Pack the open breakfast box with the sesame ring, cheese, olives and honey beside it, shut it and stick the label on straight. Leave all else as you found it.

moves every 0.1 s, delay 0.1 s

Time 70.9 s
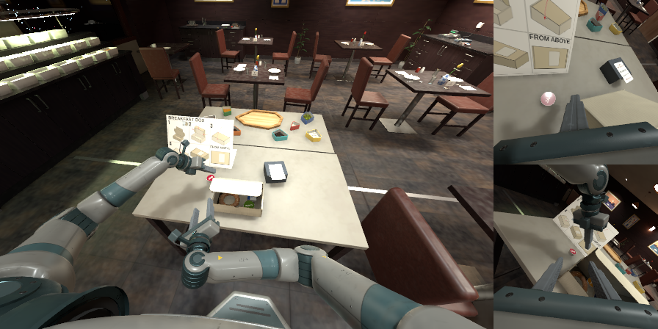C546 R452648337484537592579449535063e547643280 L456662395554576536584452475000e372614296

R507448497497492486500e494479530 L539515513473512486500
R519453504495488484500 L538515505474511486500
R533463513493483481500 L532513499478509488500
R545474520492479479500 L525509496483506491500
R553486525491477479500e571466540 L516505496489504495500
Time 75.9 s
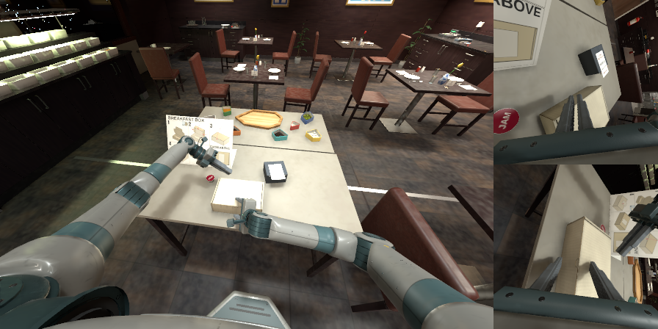C546 R485678350465569563510435576069e590633286 L474667396574567493564427475012e402614319

R500483491500501500497 L498490483529524497500e482503488
R502473488497502504500 L499491482530525497500
R504469487494505509490 L500492481530525497500
R510472491489508516500 L500492481530525497500
R514478495485511523489 L501492482530525497500
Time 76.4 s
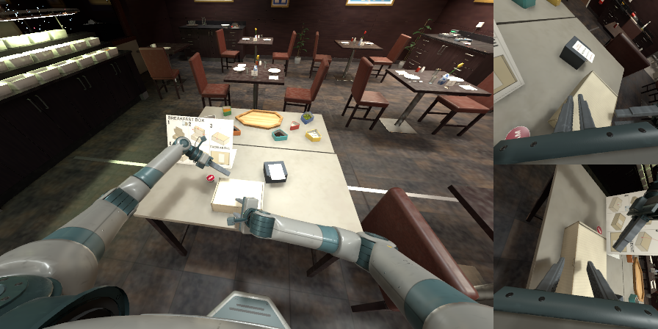C546 R485670347463570562516439578055e592632286 L473664390575566495545445429012e394615314

R518484500482514527500 L501492482530525497500
R519486503481515530492e531499479 L501492482530525497500
R520487505480516531500 L500492482529524497500
R522488507480516531493 L500492483527523497500
R524489509480516531500 L501493485523519497500
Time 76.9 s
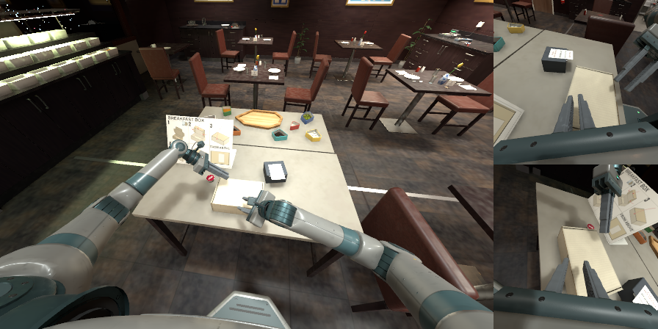C546 R492664347448567552550474583029e603632279 L473661383576565497513481403012e388618308

R526491511480516531496 L501495489517515498500
R529493514480517531500 L501497493510509499500
R531494516480517530500 L501498496
R534496519480517530500
R536497520479517530500
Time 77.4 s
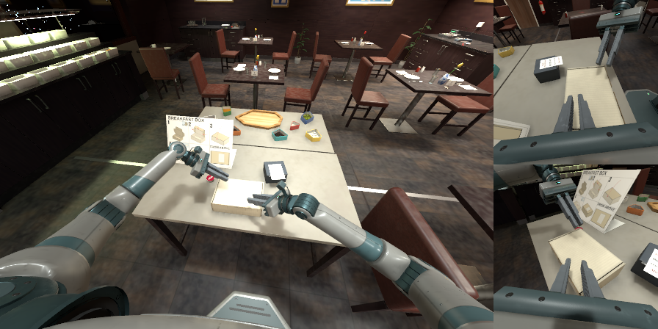C546 R503661353433556548569524569026e614632268 L473660380577564497496500400012e385619305

R537500522479518530500
R538501524479518529500
R537503525480518529500
R537506525481518530500
R536508526481519530500
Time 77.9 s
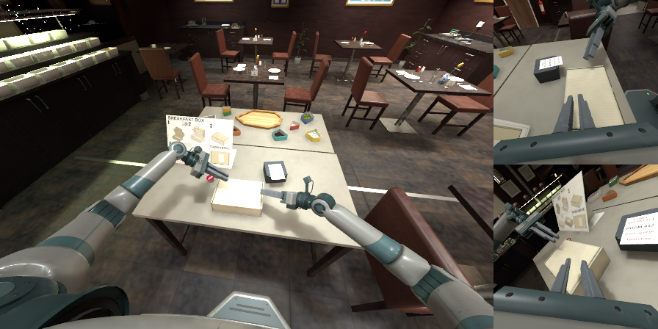C546 R518662363424541551562569537026e621629262 L473660380577564497496500400012e385619305

R536509526481519530500
R535510526481519530500
R534512526482519531500
R533513525482518530500
R531514524483517528500
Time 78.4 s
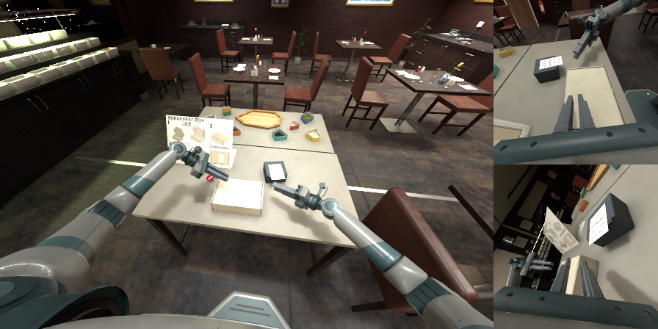C546 R532666374425524562531595501026e618634256 L473660380577564497496500400012e385619305

R526511520486515523500
R520509515490512518500
R512505508494508511500
hold
hold
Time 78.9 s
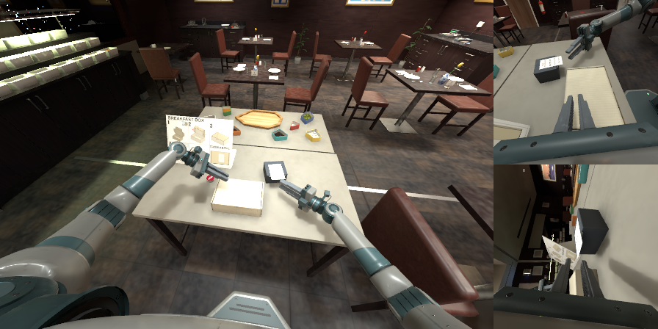C546 R541671381432515571502598482026e608642252 L473660380577564497496500400012e385619305

R501499500
hold
hold
R500499499
hold
hold
R499499499
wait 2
R500500506
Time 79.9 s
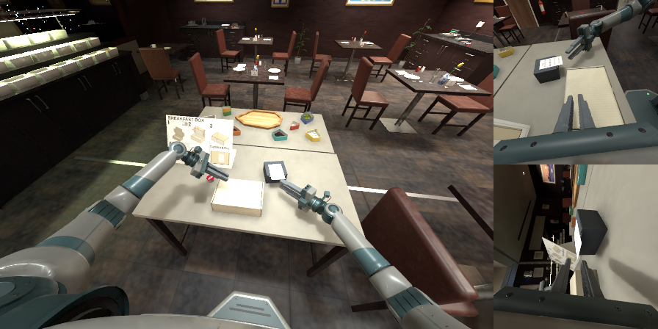C546 R541671381432515572502598481026e608642252 L473660380577564497496500400012e385619305

R499501513
R498503520
R497504524
R497504524
R498503521
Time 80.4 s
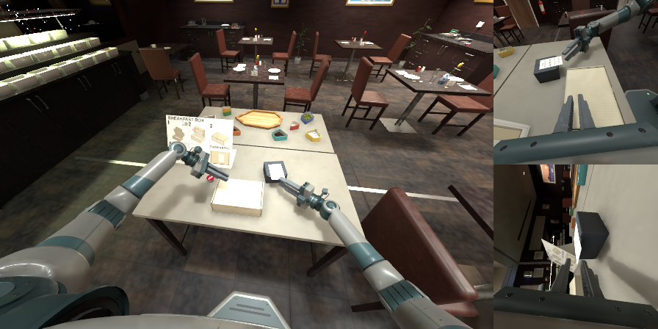C546 R541672387432515572502598481026e604643257 L473660380577564497496500400012e385619305

R499501514500500500500
hold
R500499502
hold
hold
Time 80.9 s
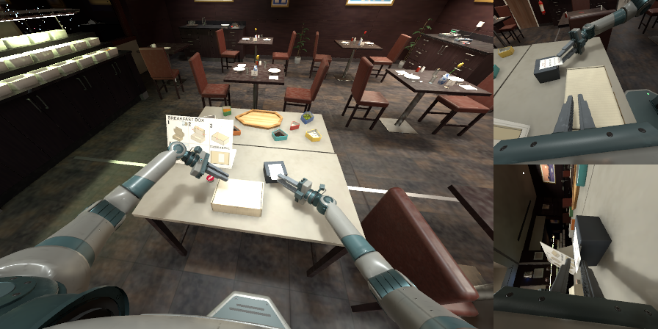C546 R540673393432515572501598481026e600642263 L473660380577564497496500400012e385619305

R500499499500500500475
hold
hold
hold
hold
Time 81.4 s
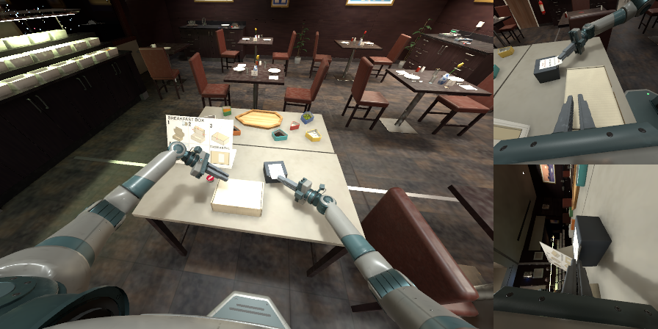C546 R540673393432515572501598481000e600642263 L473660380577564497496500400012e385619305

R501494497
R501487496
R501478493
R501470489e527487495
R497467483500501500500
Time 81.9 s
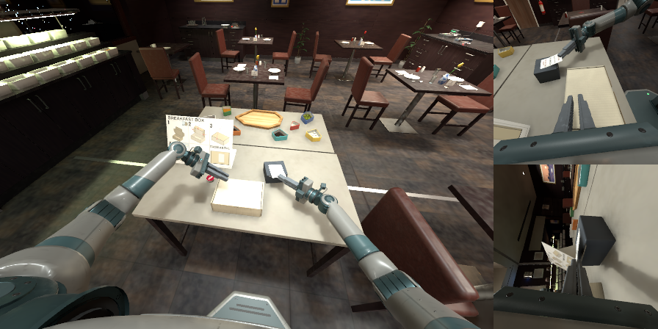C546 R540669392432515572501598481000e603641262 L473660380577564497496500400012e385619305

R491467478500502500500
R477476469500503500500
R466484465500504500500
R461490466501504501500
R465492471501504501500e527467525
